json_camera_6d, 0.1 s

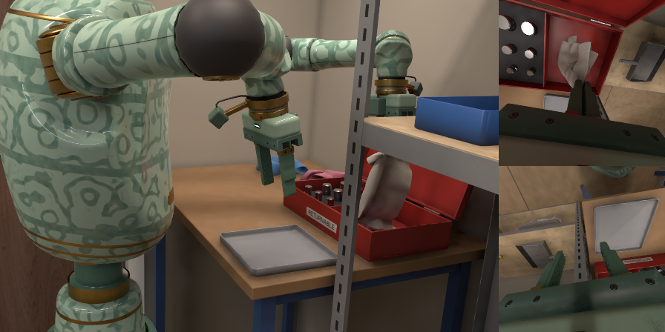R 48 28 915, 14 93 34, -48 -24 84, 60. L 301 -33 1170, 0 99 14, 40 13 -91, 3. Base. Camera 449, 5 -97 -25
{"right": {"position": [0.048, 0.028, 0.915], "rotation": [-0.867, 0.279, -0.413, -0.480, -0.238, 0.844], "gripper": 0.060}, "left": {"position": [0.301, -0.033, 1.170], "rotation": [0.917, -0.059, 0.394, 0.398, 0.130, -0.908], "gripper": 0.003}, "base": [0.000, 0.000, 0.000]}

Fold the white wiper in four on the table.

{"right": {"position": [0.048, 0.028, 0.914], "rotation": [-0.867, 0.279, -0.413, -0.480, -0.238, 0.845], "gripper": 0.060}, "left": {"position": [0.300, -0.064, 1.164], "rotation": [0.917, -0.058, 0.394, 0.399, 0.123, -0.909], "gripper": 0.000}, "base": [0.000, 0.000, 0.000]}
